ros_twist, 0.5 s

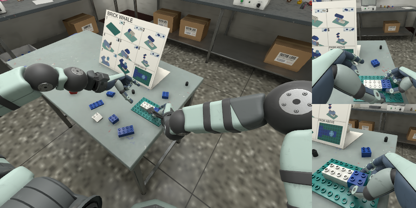R 497 145 827, 21 69 -70, 96 -29 0, 19, tips 13 17 104, 13 60 106, 5 37 56, -8 35 50. L 466 226 951, 8 -71 -70, -99 -11 0, 53, tips 12 5 104, 13 -84 105, 5 -37 62, -9 -34 55. Base. Camera 127 27 1332, 62 20 -76, 32 -95 0

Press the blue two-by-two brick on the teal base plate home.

right_twist: {linear: {x: -0.027, y: 0.010, z: 0.034}, angular: {x: 0.00, y: 0.00, z: 0.00}}
right_gripper: {position: 0.029}
right_thumb: {thumb_x: 0.000, thumb_y: -0.014, thumb_z: 0.000}
right_index: {index_x: 0.000, index_y: 0.016, index_z: 0.000}
right_middle: {middle_x: 0.000, middle_y: 0.000, middle_z: 0.009}
right_ring: {ring_x: 0.000, ring_y: -0.002, ring_z: 0.009}
left_twist: {linear: {x: 0.000, y: 0.000, z: 0.000}, angular: {x: 0.00, y: 0.00, z: 0.00}}
left_gripper: {position: 0.052}
left_thumb: {thumb_x: 0.000, thumb_y: 0.000, thumb_z: 0.000}
left_index: {index_x: 0.000, index_y: 0.000, index_z: 0.000}
left_middle: {middle_x: 0.000, middle_y: 0.000, middle_z: 0.000}
left_ring: {ring_x: 0.000, ring_y: 0.000, ring_z: 0.000}
cmd_vel: {linear: {x: 0.000, y: 0.000}, angular: {z: 0.000}}
